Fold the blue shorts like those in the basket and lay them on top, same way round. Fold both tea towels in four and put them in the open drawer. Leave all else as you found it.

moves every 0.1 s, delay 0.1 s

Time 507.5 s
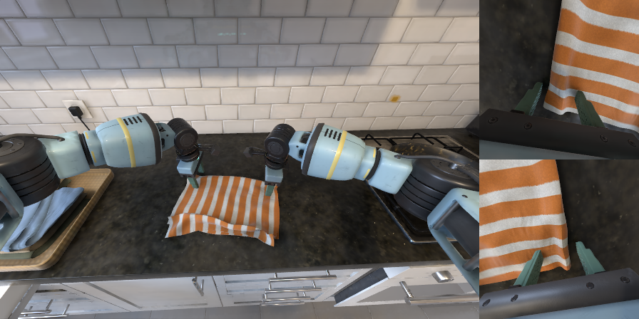C542 R528623352498599511514489598061e590564300 L463624361505599511485511402060e408553302 E500542

R501505503495500500500 L500504503495500500500
R501505502494500501500 L500504502494500500500
R501505502495501501503 L500504502494500501504
R501504501495500500500 L501504502494500501500
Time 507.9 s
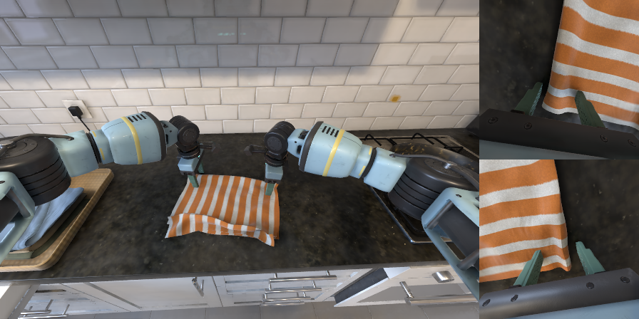C542 R528624353497600503515498599063e587564300 L463625362504600502485502401064e412554303 E500542

R500504501495500500500 L501503501495500501500
R500503501497500501500 L500502500497500500500
hold
R500503500500500500500
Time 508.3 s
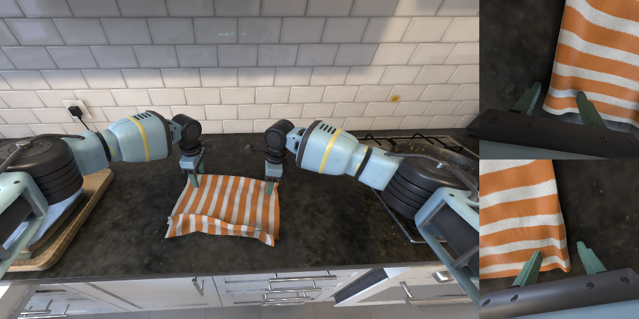C542 R528625353496600498515503599064e585565301 L463625362503600496485497401064e415555304 E500542

hold
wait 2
R501502500500500500494 L501501501500500500494
R501502500500500500488 L501501501500500500487
hold
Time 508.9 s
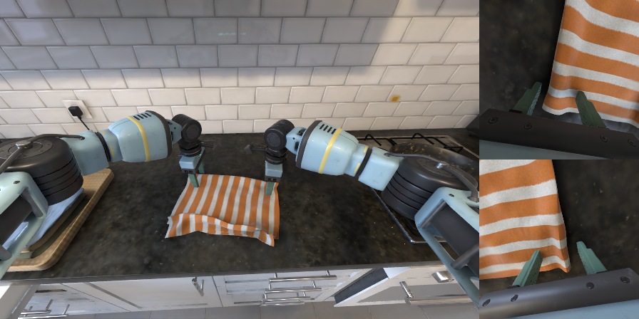C542 R528625353496600498515503599053e585565301 L463625362503600496485497401052e415555304 E500542

R501502501500500499494 L500501502501500500492
hold
R500502500500500500490 L500501501500500500495
R500502500500500500490 L500500501
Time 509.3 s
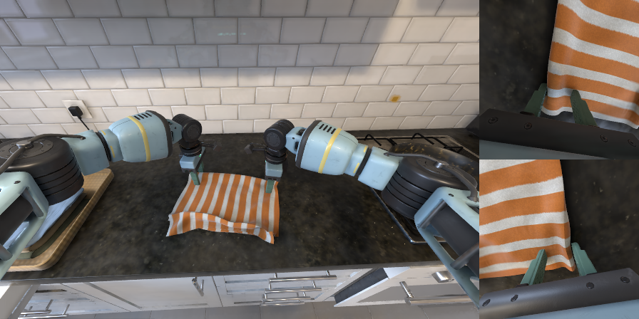C542 R528625353497600498515503599039e585565301 L463625362503600497485497401039e416555304 E500542

L500500502500499500497
R501502501
R501502502500499500495 L500501502500500500496
R501502503 L501501502
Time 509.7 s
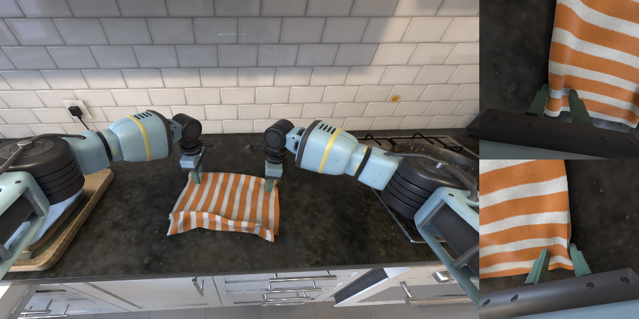C542 R528625353497600497515503599036e585565301 L463625363503600497486497401032e416555304 E500542

R500502503500500500496 L501501502500500500496
R500502503 L501501502
R500502502501500500497 L500501503500500500497
R501502502 L500501503
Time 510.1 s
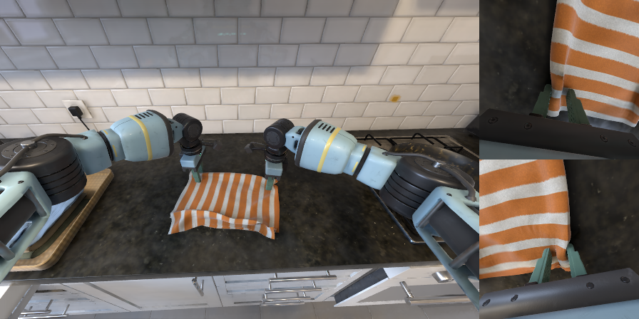C542 R528625354496600497515503599025e584565301 L463625363503600497485497401025e417555305 E500542

R501502502500500500496 L500501502500500500496
R501502503 L500501502
L500501502
R501502502
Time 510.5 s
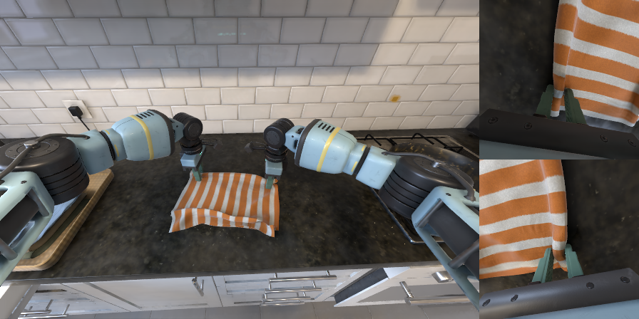C542 R528625355496600497514503599022e583565301 L463625364503600497485497401021e418555305 E500542

hold
L500501501
hold
R501502501501500500508 L500501501500500500509
R501502503502500500500 L500500502502500500500
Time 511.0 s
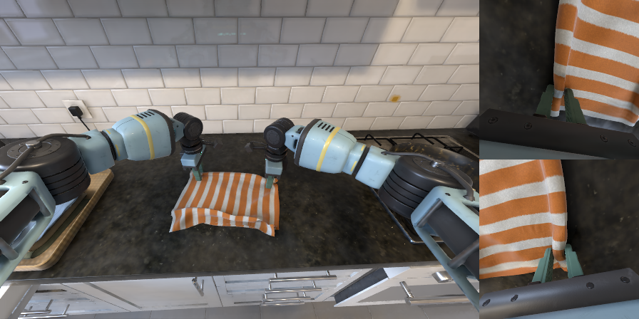C542 R529624355496600498514503599022e584565301 L463625365503600497485497401021e418555305 E500542

R501502504503500499511 L501499504503500500510
R501501505504501499500 L501499505504500500500
R501500505504501500508 L501498505504500499508
R501500505504500500500 L500498505503500499500
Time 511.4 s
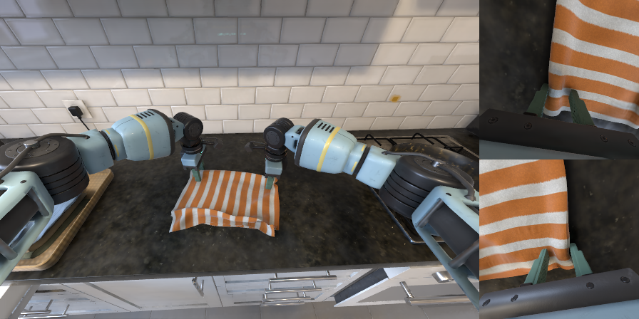C542 R529624357497600502515498599044e584564301 L464625366503600501485502401044e417555304 E500542

R501499504504500500507 L501497505503500500507
R501498505504500499500 L501497505505501500500
R501497505505500499506 L501497504505501499507
R500496504506500500500 L500497504505500499500
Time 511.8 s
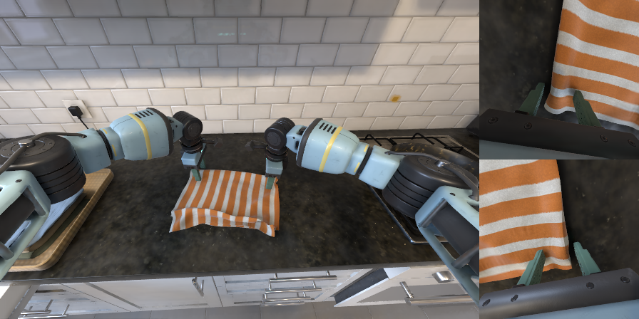C542 R529623359498600508515492599058e585564301 L464623368504600507485508401059e415554304 E500542

R500496504506500500507 L501496504505500499506
R501495504505500499500 L501495504505500499500
R501495504505500499500 L501495504505500499500e495494499
R500497503
